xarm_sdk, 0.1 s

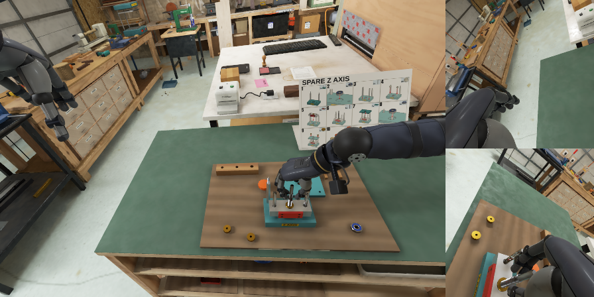R 455 -181 143, 1 -1 -100, 76 65 0, 16, tips 15 31 124, 24 63 126, 6 62 126, -10 41 60, -22 41 54. L 583 221 497, 0 0 -100, -100 0 0, 96, tips 15 12 123, 21 -106 124, 4 -106 125, -13 -107 122, -28 -104 102. Base. Camera 188 97 646, 72 -26 -64, -44 -89 -13
right.set_servo_cartesian([455.2, -180.6, 142.7, -179.8, 0.7, 130.6])
right.set_gripper_position(143)
right.move_thumb(15.0, 31.2, 124.4)
right.move_index(23.8, 62.5, 125.5)
right.move_middle(6.4, 62.3, 125.7)
right.move_ring(-9.8, 41.3, 59.9)
right.move_little(-21.7, 40.7, 53.7)
left.set_servo_cartesian([583.3, 221.0, 497.3, -180.0, 0.0, -90.0])
left.set_gripper_position(850)
left.move_thumb(15.1, 12.0, 123.1)
left.move_index(21.1, -105.7, 124.2)
left.move_middle(4.0, -106.2, 125.3)
left.move_ring(-12.5, -106.9, 121.5)
left.move_little(-28.1, -104.4, 102.2)
base.move(0.0, 0.0, 0.0)

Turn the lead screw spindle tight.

right.set_servo_cartesian([456.1, -182.0, 142.5, -180.0, 0.2, 149.6])
right.set_gripper_position(147)
right.move_thumb(14.4, 31.6, 124.5)
right.move_index(23.6, 63.0, 125.6)
right.move_middle(6.4, 62.7, 125.7)
right.move_ring(-9.9, 41.3, 61.4)
right.move_little(-21.2, 40.4, 55.5)
left.set_servo_cartesian([583.6, 221.4, 497.0, -180.0, 0.0, -90.0])
base.move(0.1, 0.0, 0.0)
